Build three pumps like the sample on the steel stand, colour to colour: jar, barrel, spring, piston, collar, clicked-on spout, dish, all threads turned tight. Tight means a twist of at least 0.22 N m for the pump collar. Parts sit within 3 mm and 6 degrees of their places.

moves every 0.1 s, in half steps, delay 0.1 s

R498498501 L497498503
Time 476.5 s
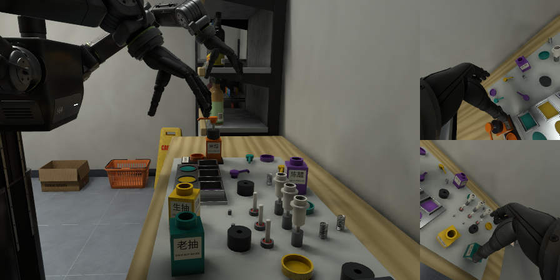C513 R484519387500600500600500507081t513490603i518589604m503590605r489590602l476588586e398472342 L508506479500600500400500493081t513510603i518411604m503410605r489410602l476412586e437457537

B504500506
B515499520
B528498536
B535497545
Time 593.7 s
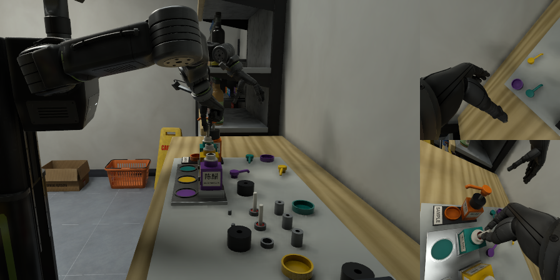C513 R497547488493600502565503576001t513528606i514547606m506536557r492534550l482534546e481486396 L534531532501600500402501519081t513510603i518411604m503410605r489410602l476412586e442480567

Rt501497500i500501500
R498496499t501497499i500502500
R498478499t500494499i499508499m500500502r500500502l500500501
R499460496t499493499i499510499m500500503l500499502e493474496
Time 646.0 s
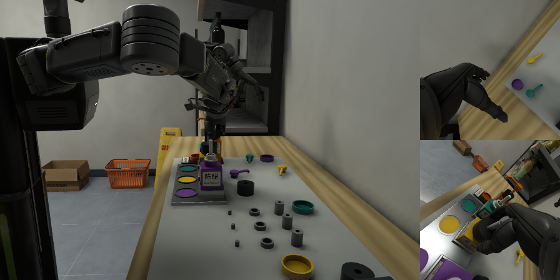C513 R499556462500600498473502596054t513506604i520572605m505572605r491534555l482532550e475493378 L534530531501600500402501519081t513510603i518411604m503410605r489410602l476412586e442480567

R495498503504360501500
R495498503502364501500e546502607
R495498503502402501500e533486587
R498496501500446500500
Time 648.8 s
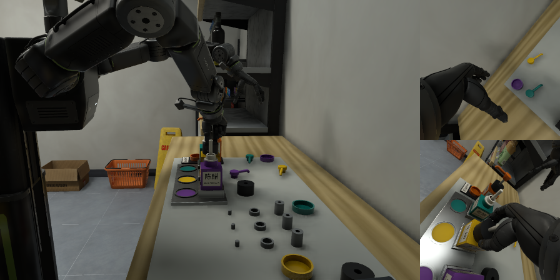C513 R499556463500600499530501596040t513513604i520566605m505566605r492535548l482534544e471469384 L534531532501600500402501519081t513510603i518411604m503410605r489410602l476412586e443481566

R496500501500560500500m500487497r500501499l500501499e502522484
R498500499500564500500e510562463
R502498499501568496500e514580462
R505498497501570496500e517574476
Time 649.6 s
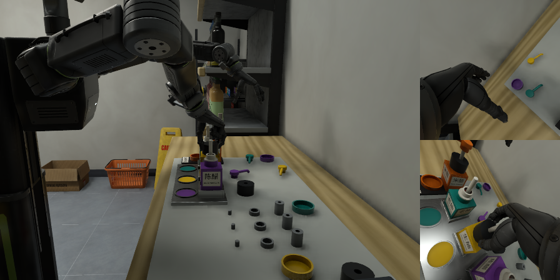C513 R499556462499600500588501547040t513513604i520565605m505566605r492536547l482535543e475482381 L534530532501600500402501519081t513510603i518411604m503410605r489410602l476412586e442480567

R500500500500570500500e524492556
R498500499500570500500e523482568
R498500499500570500500e519464577
R499500498498570499500e513452582
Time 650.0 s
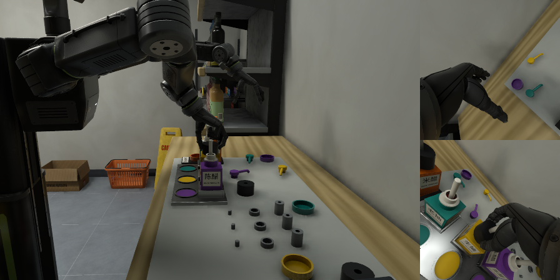C513 R499556463499600500600501508039t506513604i521564605m506567606r492536547l482535543e478480392 L534530532501600500402501519081t513510603i518411604m503410605r489410602l476412586e442481566

R499500496498570499500t511526494m499485496e507450589
R499498498500482500500t515526494i497489498e497516479
Rt518527494
R498498493t519527493
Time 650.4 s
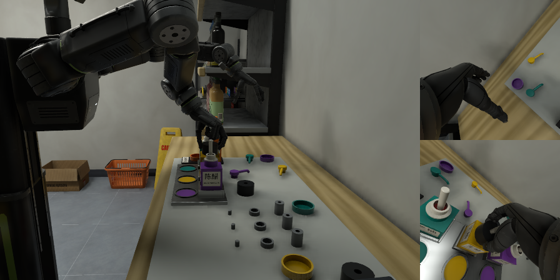C513 R499556463499600500600501501039t507513604i521563605m506566606r492536547l482535543e478478394 L534531533501600500402501519081t513510603i518411604m503410605r489410602l476412586e442481567

hold
hold
Rt510525494i497489498m499488496
Rt505511499i498495500m499494499
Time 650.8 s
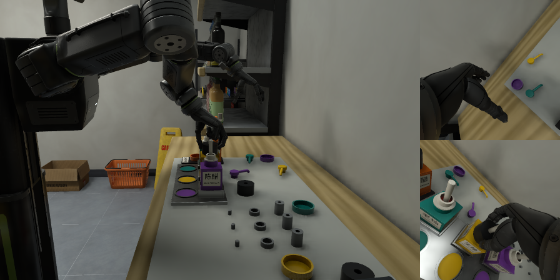C513 R499556463499600500600501506040t511513604i521564605m506566606r492536547l482535543e478479392 L534531532501600500402501519081t513510603i518411604m503410605r489410602l476412586e442481567

Rt500499500i501500500m501500500
R499496498t500499500i500501500m500501500
R498482499t500499500i500502500m500502500
R498462499500498500500t501499500i500502500m500502500
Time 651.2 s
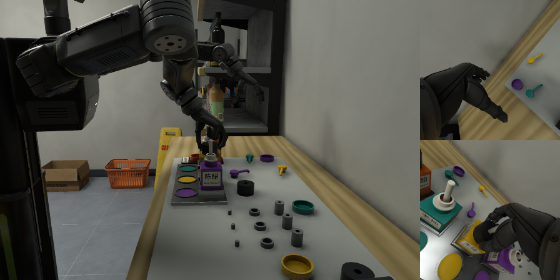C513 R499555463499600500600501506044t510510604i521566606m506568606r492536547l482535543e478479392 L534531532501600500402501519081t513510603i518411604m503410605r489410602l476412586e442481567

R499434498500484500500t501497500i500504500m500504500
R503418495501466498500t502491500i499508500m500508500r500500501l500499503
R519420482501450498500t502493500i499508500m499506500r500498505e456476430
R538440467501438498500l501498505e451492419
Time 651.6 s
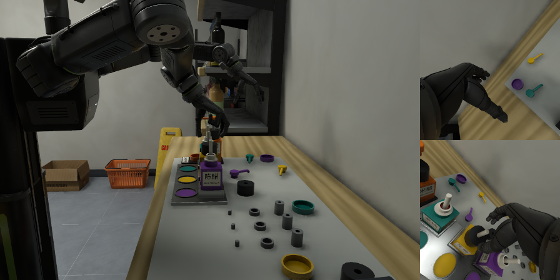C513 R500543462499600500598501522057t512504605i521573606m506575606r492535549l481534545e473474384 L534530532501600500402501519081t513510603i518411604m503410605r489410602l476412586e442481567

R553486456500432500500t501499500r500499503l500500503
R560534452501430498500r500500502l500500502
R562570452501430498500t500501500r500500502l500500501e489566449
R557588455501430498500l500500501e497572464
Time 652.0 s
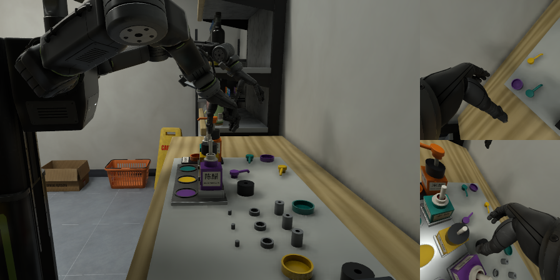C513 R510545455499600500581501559060t513503605i520575606m506575606r492534553l482534548e468480372 L534530532501600500402501519081t513510603i518411604m503410605r489410602l476412586e442481567

R553594456501430498500r500500502l500500501e505568481
R551594458501430498500r500500502l500500501
R547584463501430496500l501499502
R541572470501432496500l501499501
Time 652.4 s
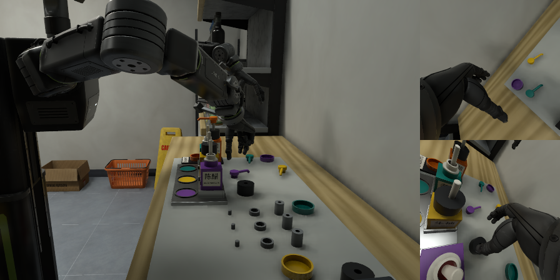C513 R519561447499600499550501587059t513503605i520575606m506575606r492534555l482533549e469491370 L534530532501600500402501519081t513510603i518411604m503410605r489410602l476412586e442481567

R531554477501438496500
R519538484502448499500
R508522492502466499500
hold
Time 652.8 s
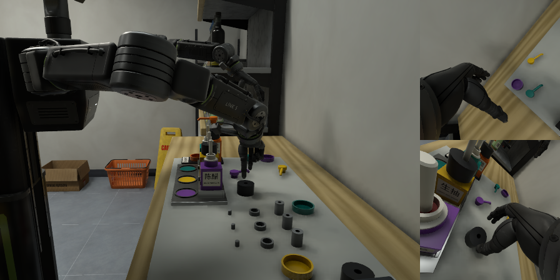C513 R524569444499600500521500598059t513503605i520575606m506575606r492534556l482533550e471501372 L535531532501600500402501519081t513510603i518411604m503410605r489410602l476412586e442481567

hold
hold
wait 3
R498496501
R497496503
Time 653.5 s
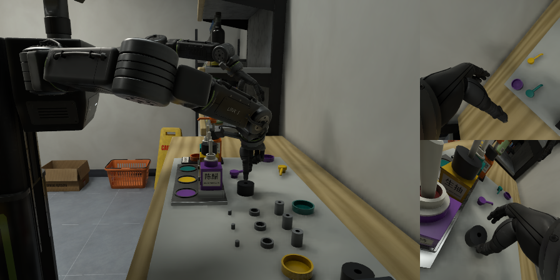C513 R524570444500600501518499598059t513503605i520575606m506575606r492534556l482533550e471502372 L534531532501600500402501519081t513510603i518411604m503410605r489410602l476412586e442481567

hold
hold
hold
R496506499
R495516497498500499500
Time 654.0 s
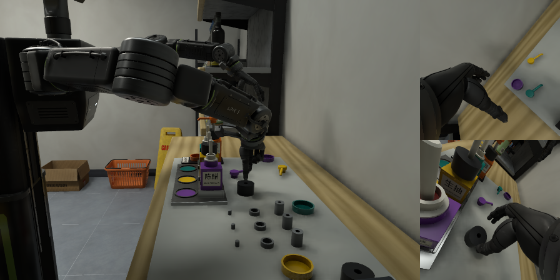C513 R524570444500600501518499598059t513503605i520575606m506575606r492534556l482533550e472502372 L534530532501600500402501519081t513510603i518411604m503410605r489410602l476412586e442481567

R495528495
R495536495
R497538497
R496534499
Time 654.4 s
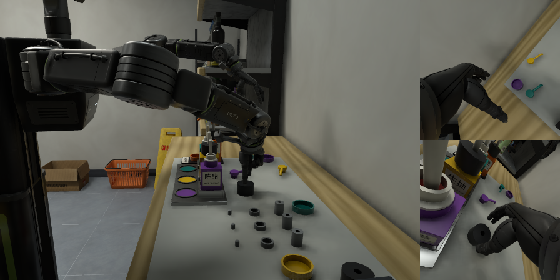C513 R524575443500600500518500598059t513503605i520575606m506575606r492534556l482533550e472505372 L534530532501600500402501519081t513510603i518411604m503410605r489410602l476412586e442481567

R496524499
R498514501
R498506501
hold
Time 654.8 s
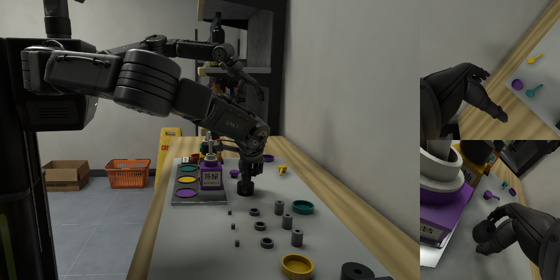C513 R524579443500600500518500598059t513503605i520575606m506575606r492534556l482533550e472506373 L534531532501600500402501519081t513510603i518411604m503410605r489410602l476412586e442481567

hold
hold
Rt500505500i499497500m500495500
R498498499500502500500
Ri500497500e505496505
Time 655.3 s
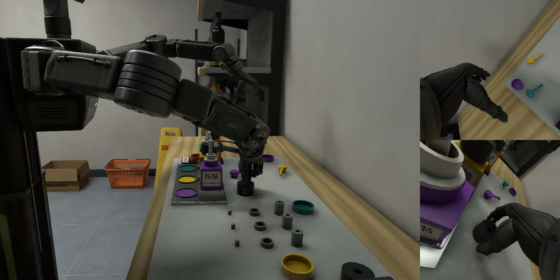C513 R524579443500600500519500598053t513507605i520573606m506572606r492534556l482533550e472506373 L534530532501600500402501519081t513510603i518411604m503410605r489410602l476412586e442481567

R498498499500500500500t500504500i500497500m500494500
R498498501t500504500i500497500
Rt500504500i500496500m500494500
Rt500504500i500496500m500494500
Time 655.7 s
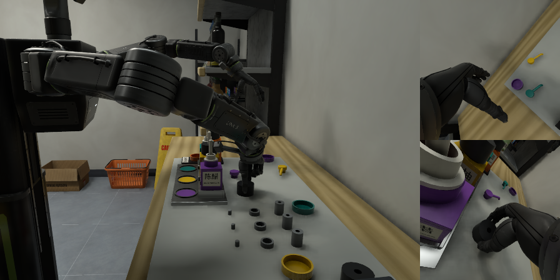C513 R524579443500600500519500598045t513510605i520570606m505567606r492534556l482533550e472506373 L534530532501600500402501519081t513510603i518411604m503410605r489410602l476412586e442481567

Rt500499500i500496500m500499499
Ri500495500
Ri500495500
Ri500494500
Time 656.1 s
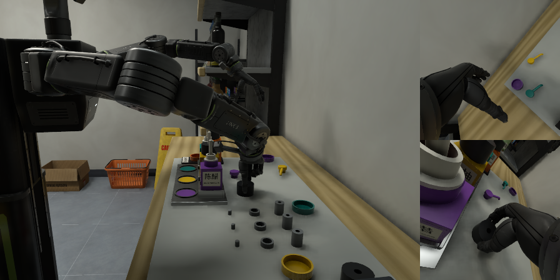C513 R524579443500600500519500598044t513509605i520565606m505566605r492534556l482533550e472506373 L534530532501600500402501519081t513510603i518411604m503410605r489410602l476412586e442481567

R498496501t500506500i500498500m500498500
R495480503t501511499i500497499m500496499r500500498l500501498
R492460506500498500500t501514499i499497499m500495499l501500498
R485436519500488500500t501512499i499495499r500500497
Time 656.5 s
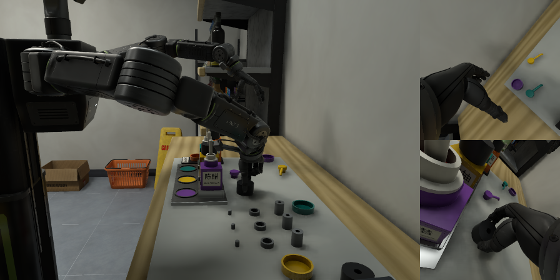C513 R523577444500600500518500598042t513511605i520565606m505565605r492534554l482533548e472505373 L535531532501600500402500519081t513510603i518411604m503410605r489410602l476412586e442481567

R476420535500474500500i499493499m500494499l501500498
R468408550500460500500r500500498l500500498e515464523
R466402557500450500500r500500498l500500498
R463402563500446500500
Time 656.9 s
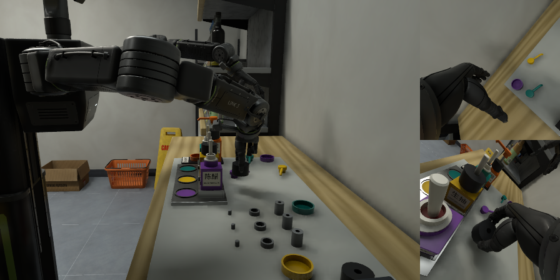C513 R519562451500600500499500600041t513511605i520565605m505564605r492534552l483533546e473499375 L534530532501600500402501519081t513510603i518411604m503410605r489410602l476412586e442481567

R460402564500444500500r500500498l500500498
R458402565500444500500
R458402565499444502500e527464561
R454408571499444502500r500500498l500501499
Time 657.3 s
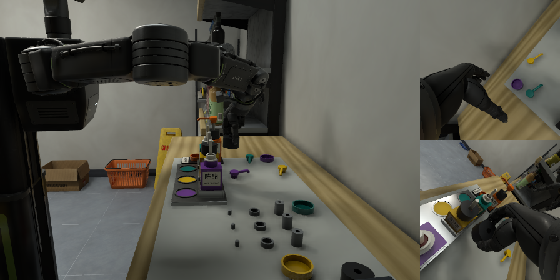C513 R512545462501600500466501594041t513511605i520565605m505564605r492534550l482533545e478494383 L534531532501600500402500519081t513510603i518411604m503410605r489410602l476412586e442480567

R451414576499444502500
R447428583500444500500
R445448589500444500500
R446476585500444500500r500501499l500501499e522488597
